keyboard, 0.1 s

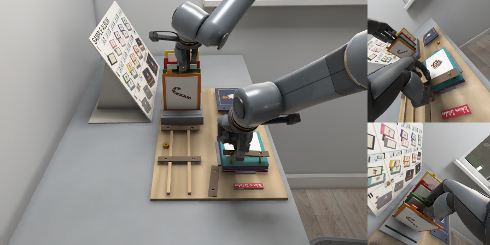R -7 432 977, -1 100 9, 1 -9 100, 2, tips 17 36 124, 24 54 125, 6 55 125, -13 40 67. L 114 523 701, -6 100 0, 18 1 -98, 6, tips 17 -30 108, 25 -60 109, 6 -45 63, -14 -43 56. Base. Camera 582, -1 53 85, 100 1 0

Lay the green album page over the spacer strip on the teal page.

R> x2 thumb 0 3 -2 index -1 -1 -1 middle 0 -2 -1 L> x6
